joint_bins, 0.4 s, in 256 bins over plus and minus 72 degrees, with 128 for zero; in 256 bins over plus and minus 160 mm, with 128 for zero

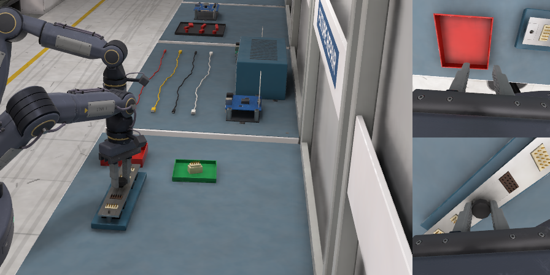R joints -5 43 36 83 -41 78 -81, 484 -28 65, 0 0 -100, -75 -67 0, 31. L joints -9 20 -2 86 -20 77 0, 477 229 128, 0 0 -100, -21 -98 0, 40. Torso joints 417. Camera 470 -1727 886, 13 92 -38, 99 -13 3

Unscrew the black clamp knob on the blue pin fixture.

137 133 144 128 117 134 53 96 128 128 128 128 128 128 128 92 128
